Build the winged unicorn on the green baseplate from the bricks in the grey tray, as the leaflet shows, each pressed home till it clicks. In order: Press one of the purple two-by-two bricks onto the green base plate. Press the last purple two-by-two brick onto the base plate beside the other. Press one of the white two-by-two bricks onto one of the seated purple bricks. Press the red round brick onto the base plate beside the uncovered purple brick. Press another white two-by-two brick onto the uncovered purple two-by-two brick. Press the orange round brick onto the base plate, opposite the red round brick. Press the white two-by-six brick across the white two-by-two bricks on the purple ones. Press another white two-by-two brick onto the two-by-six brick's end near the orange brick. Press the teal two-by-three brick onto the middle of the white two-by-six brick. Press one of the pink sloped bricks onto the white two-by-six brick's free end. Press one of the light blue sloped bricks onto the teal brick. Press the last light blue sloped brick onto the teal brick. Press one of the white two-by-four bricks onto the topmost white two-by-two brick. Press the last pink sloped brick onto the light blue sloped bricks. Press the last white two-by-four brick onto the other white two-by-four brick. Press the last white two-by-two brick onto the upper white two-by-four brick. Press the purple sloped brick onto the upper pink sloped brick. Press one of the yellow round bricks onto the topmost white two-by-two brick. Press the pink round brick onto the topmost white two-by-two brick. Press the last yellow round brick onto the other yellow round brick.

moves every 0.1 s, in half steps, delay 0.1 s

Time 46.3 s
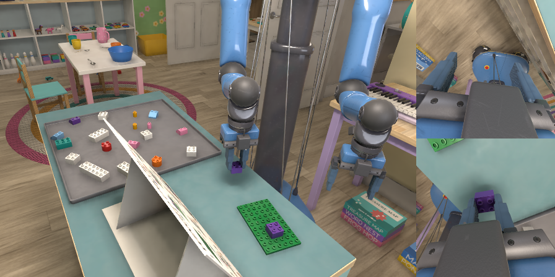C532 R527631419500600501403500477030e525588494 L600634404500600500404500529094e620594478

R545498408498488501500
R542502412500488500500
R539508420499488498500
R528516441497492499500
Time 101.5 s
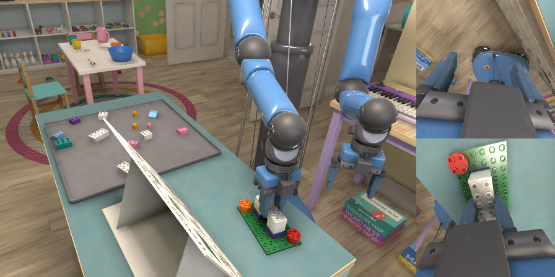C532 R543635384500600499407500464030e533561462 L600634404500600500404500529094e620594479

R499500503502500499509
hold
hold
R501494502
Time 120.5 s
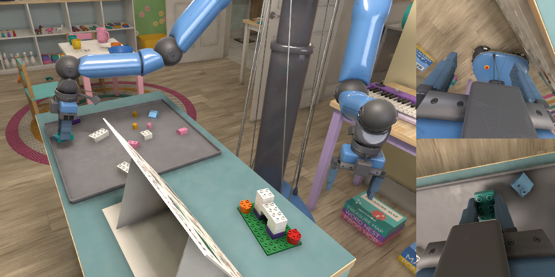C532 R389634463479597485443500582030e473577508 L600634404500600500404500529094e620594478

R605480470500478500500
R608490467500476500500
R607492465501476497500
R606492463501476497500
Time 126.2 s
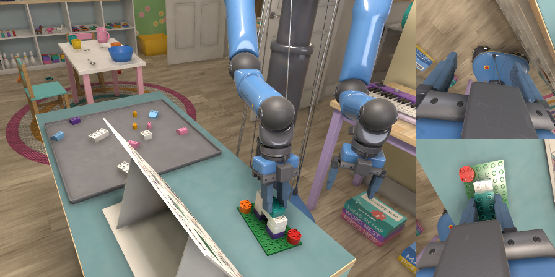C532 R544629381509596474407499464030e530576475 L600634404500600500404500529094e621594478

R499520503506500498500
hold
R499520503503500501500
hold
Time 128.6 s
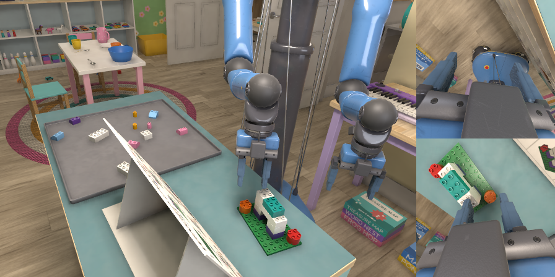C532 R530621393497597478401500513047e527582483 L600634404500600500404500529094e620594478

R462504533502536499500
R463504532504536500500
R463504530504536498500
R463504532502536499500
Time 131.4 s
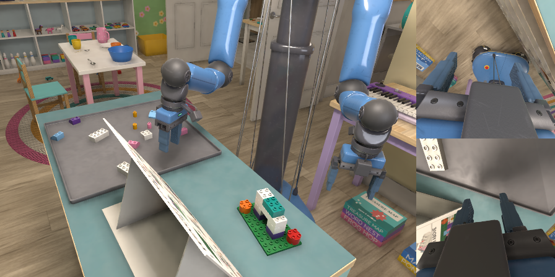C532 R473627442491600500554505584047e512594510 L600634404500600500404500529094e620594478

R465502531499536498500
R465502530499536498500
R465504530497534497500
R467504531497536497500
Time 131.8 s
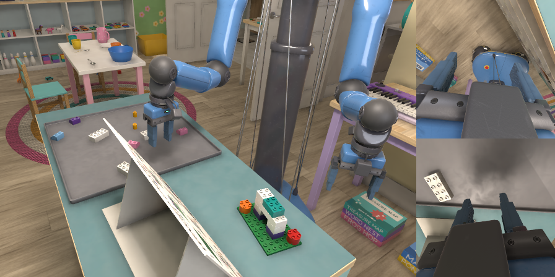C532 R465628449493600500575505565047e510594513 L600634404500600500404500529094e620594478

R467504531497536499500
R465502530497536499500
R465502530497536499500
R465504530497536499500
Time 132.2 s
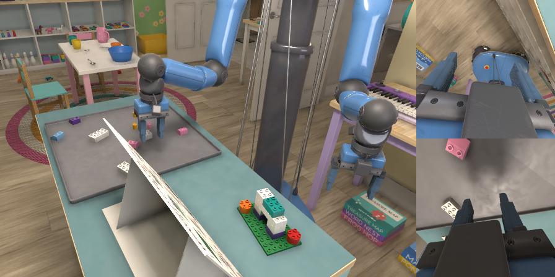C532 R457629456495600500591505541047e508594515 L600634404500600500404500529094e620594478

R466504529497536499500
R466504529497536499500
R465506530497536497500
R465508530498536496500
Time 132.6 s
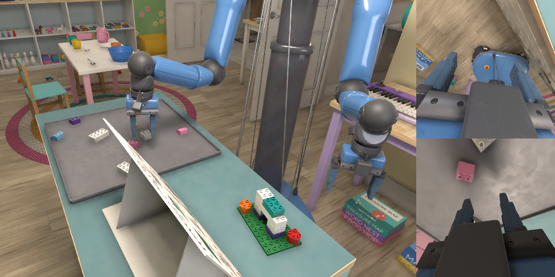C532 R451630461496600499598504518047e507594516 L600634404500600500404500529094e620594478

R467508531501534497500
R470512527501532497500
R473516524500532496500
R482516518501526497500
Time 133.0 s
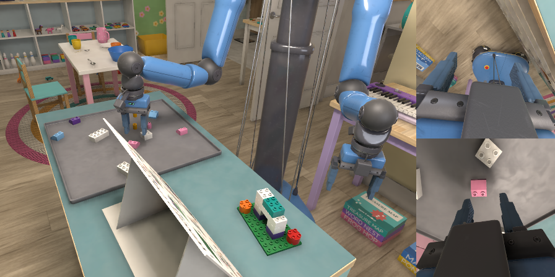C532 R443632468499600499600501492047e504594517 L600634404500600500404500529094e620594478

R489514511502518499500
R495508504500510500500
hold
hold
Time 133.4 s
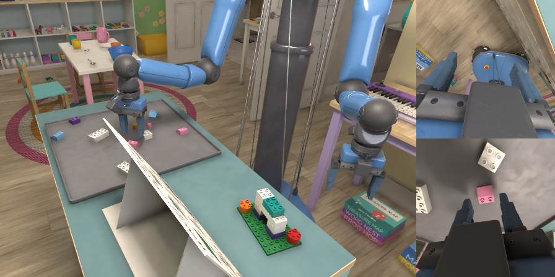C532 R441635470500600500598500479047e503594518 L600634404500600500404500529094e620594478

hold
hold
R500522500
R500544500
R500546500
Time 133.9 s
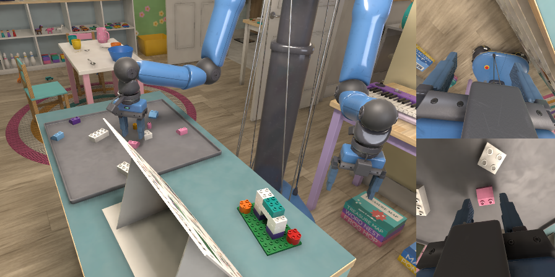C532 R441638470500600500598500480047e503594518 L600634404500600500404500529094e620594478

R498538501
R498522501
hold
hold
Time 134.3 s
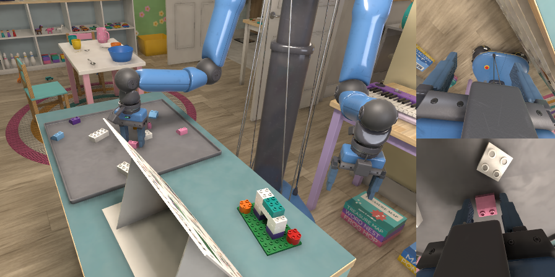C532 R441645470500600500598500480047e504594518 L600634404500600500404500529094e620594478

R503498501500500500460
R503498501500500500460
R500500500500500500460
hold
R500498500500500500461
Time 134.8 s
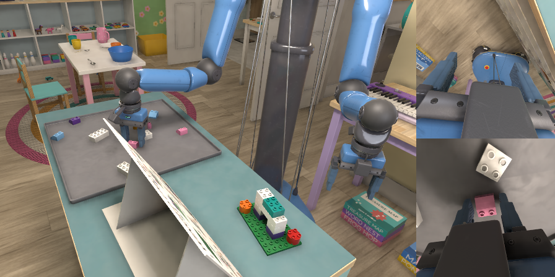C532 R441645470500600500598500480032e504594519 L600634404500600500404500529094e620594478

R500498500
hold
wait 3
R500476500
R502454499500496500500
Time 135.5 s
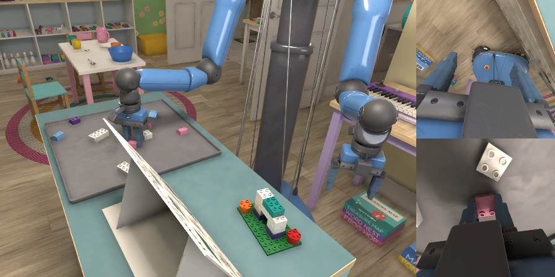C532 R441644470500600500598500480030e504594518 L600634404500600500404500529094e620594478

R510450492500484500500
R521456483500474500500
R528464473500468500500
R533472469498464501500
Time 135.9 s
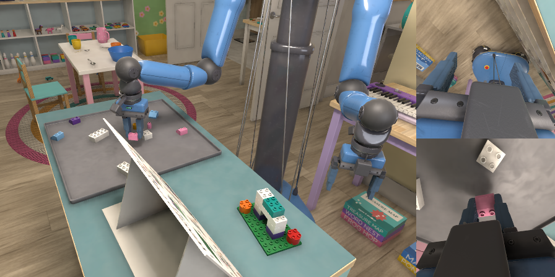C532 R443635468499600500600501491030e504594517 L600634404500600500404500529094e620594478

R534478467497464503500
R536480466496464506500
R536480466494464507500
R536482466494464507500
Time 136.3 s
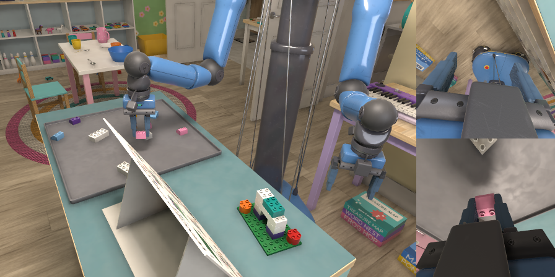C532 R452629459496600497598504522030e507594516 L600634404500600500404500529094e620594478

R535482464495464504500
R535482464495464504500
R535482464496464506500
R536482466496464506500
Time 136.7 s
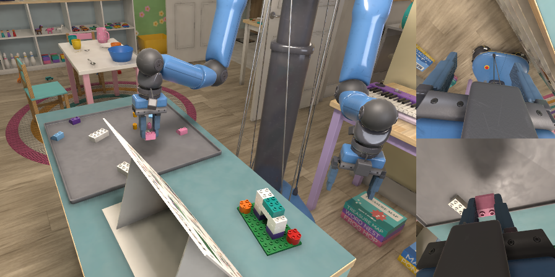C532 R459625452494599492589509545030e509595516 L600634404500600500404500529094e620594478

R536482466496464506500
R538482465498464505500
R538482465498464505500
R536480466497464503500
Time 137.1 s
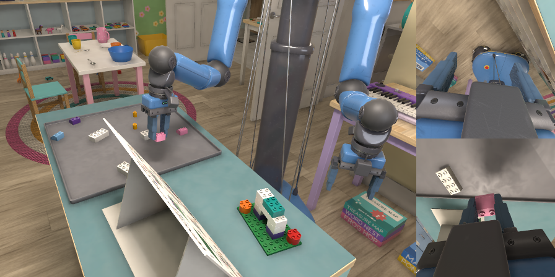C532 R467622445492599488572514567030e511595514 L600634404500600500404500529094e620594478

R535480464497464503500
R537482463496464506500
R538482465496464506500
R538482465498464505500
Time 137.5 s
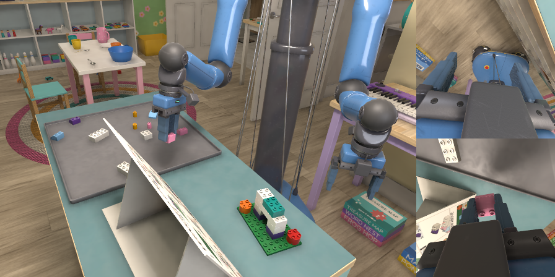C532 R475617437492598483550519584030e512594511 L600634404500600500404500529094e620594478

R538482465499464507500
R538482465499464507500
R538482465498464505500
R538482465496466506500
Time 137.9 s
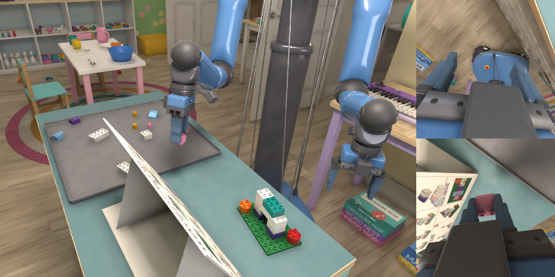C532 R483613429492598480524522595030e514593507 L600634404500600500404500529094e620594478

R535480464496466506500
R538480465499464507500
R538482465499464507500
R538480465500464506500
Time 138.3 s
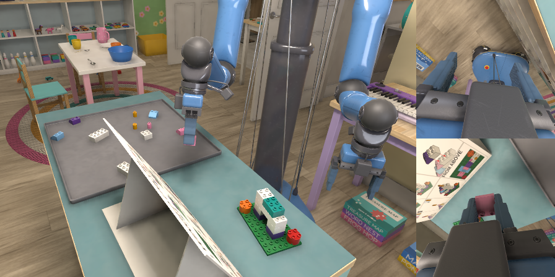C532 R493609420493597476492524597030e515591501 L600634404500600500404500529094e620594478

R538482467502464506500
R538482465500464506500
R538480465500464506500
R540480466500464506500
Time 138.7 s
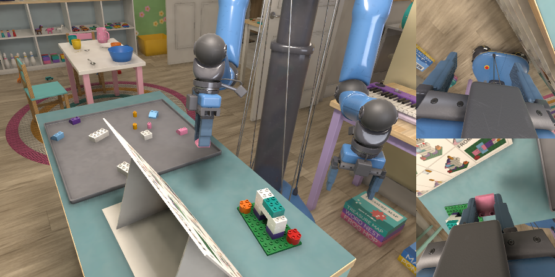C532 R501605412495597474465522591030e517588494 L600634404500600500404500529094e620594478

R540482466500464506500
R538482465500464506500
R538480465500464506500
R538482467500464506500
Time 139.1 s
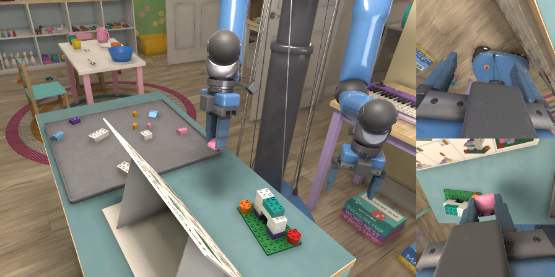C532 R510601404497597474440519577030e519584487 L600634404500600500404500529094e620594478

R538482467500464506500
R538480465500464506500
R538480465499464507500
R538482467501464508500
